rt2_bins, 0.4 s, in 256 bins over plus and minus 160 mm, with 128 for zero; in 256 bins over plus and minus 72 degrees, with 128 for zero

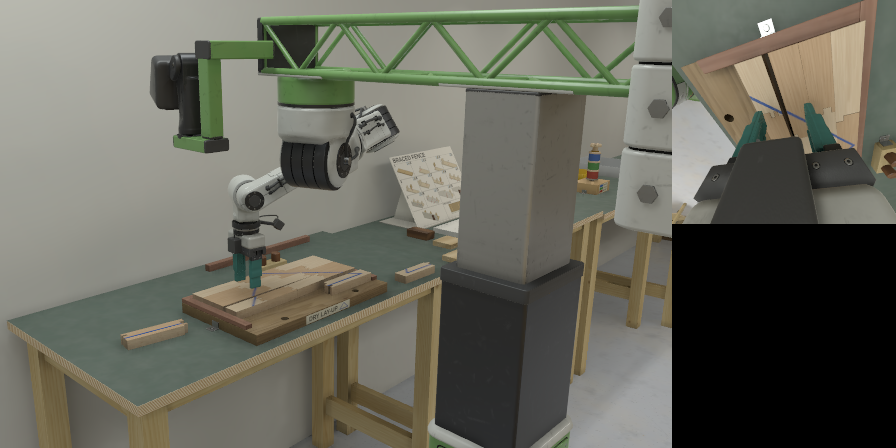R 703 -122 101, 0 0 -100, 100 -7 0, 56. Base. Camera -564 865 677, 67 -69 -26, -72 -70 1

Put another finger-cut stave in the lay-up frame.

0 148 212 127 128 128 124 104 128 128 128
